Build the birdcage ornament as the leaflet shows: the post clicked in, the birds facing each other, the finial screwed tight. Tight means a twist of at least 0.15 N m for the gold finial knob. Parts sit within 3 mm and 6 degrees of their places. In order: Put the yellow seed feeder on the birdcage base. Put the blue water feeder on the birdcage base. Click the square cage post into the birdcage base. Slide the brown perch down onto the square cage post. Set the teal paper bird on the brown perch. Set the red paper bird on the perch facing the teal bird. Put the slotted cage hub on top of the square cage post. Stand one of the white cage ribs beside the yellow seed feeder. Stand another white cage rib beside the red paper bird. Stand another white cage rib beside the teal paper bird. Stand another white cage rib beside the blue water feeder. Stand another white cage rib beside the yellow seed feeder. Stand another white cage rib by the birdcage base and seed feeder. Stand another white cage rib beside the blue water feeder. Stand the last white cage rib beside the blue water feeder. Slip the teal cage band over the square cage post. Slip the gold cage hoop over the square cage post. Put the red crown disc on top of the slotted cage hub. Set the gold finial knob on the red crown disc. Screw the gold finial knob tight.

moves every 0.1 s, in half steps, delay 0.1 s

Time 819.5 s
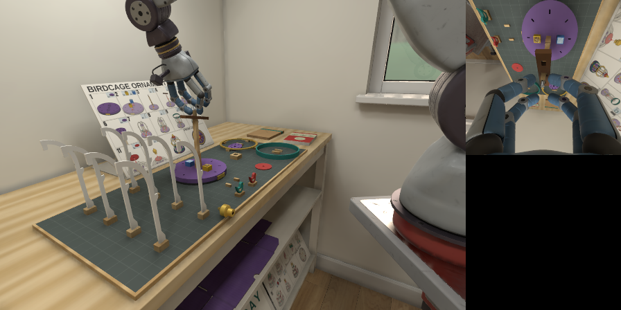C519 R477525428531590532416510554021t519480646i518517645m482517645r482483645e531425366

R500514500i500503501
hold
hold
Rt500502500m500499500r500501500
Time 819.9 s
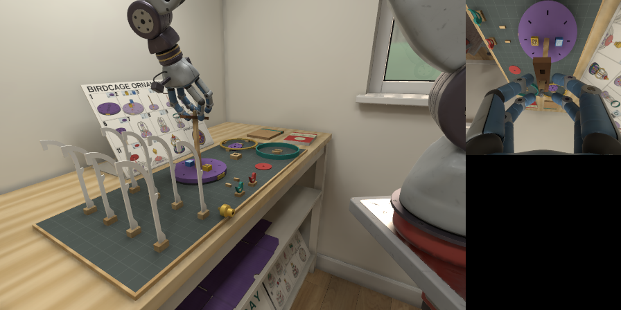C519 R477528428530590533416508553028t519478647i518522646m482522647r482478647e530426366

Rt500505500i500496500m500495500r500504500
Rt500506500i500495500r500505500
Rt500506500m500495500r500505500
Rt500506500i500495500m500494500r500505500
Rt500501500i500495500m500495500r500505500
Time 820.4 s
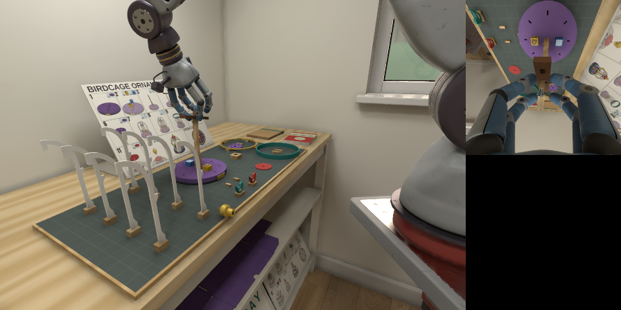C519 R477528428530590533416508553019t519483647i518518647m482517647r482482647e530426366

Ri500499500m500494500r500505500
Rt500500499m500494500r500505500
Ri500501499m500494500r500505500
Rm500494499r500505500
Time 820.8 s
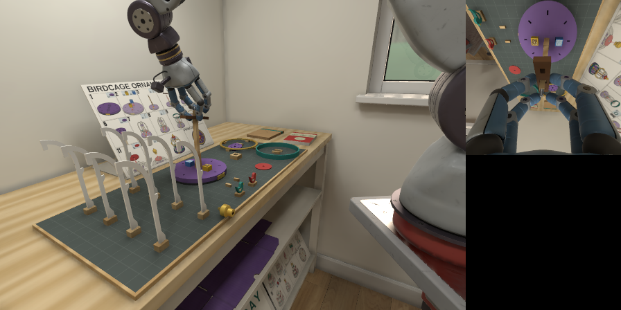C519 R477528428530590533416508553018t519483647i518517647m482511647r482488647e530426366

Rm500495500r500505500
Rm500499500r500503500
Rt500512496i500485495m500486493r500514493
Rt500523489i500468484m500470480r500530481
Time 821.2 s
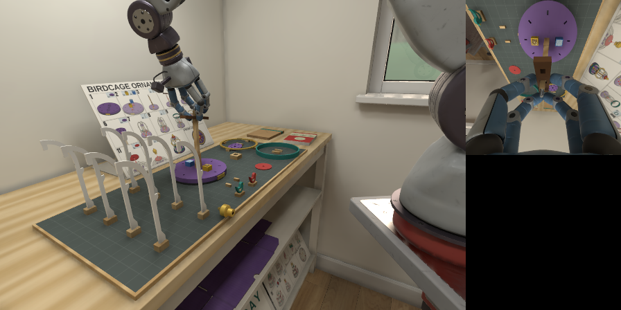C519 R477528428530590533416508553017t519484647i518517646m482506647r482493647e530426366

Rt500533480i500457471m500459465r500541466
Ri500458472m500460467r500540468
Ri500458472m500460468
hold
